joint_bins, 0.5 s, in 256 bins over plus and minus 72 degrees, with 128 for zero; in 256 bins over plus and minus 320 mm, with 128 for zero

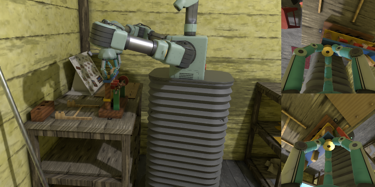R joints 104 24 -90 100 -114 114 15, 474 -75 990, 0 0 -100, -91 -41 0, 22, tips 0 -17 146, 17 10 146, -18 11 145. L joints 107 38 -92 116 -112 112 7, 429 155 991, 0 1 -100, 83 -56 0, 23, tips 0 18 146, 17 -11 146, -17 -9 146. Torso joints 301. Base. Camera -33 1277 1253, 23 -93 -29, -97 -25 3

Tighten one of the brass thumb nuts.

120 128 140 128 115 142 230 14 128 128 128 128 128 128 128 128 128 135 128 118 128 136 117 20 15 128 128 128 128 128 128 128 128 128 128 128 128 128
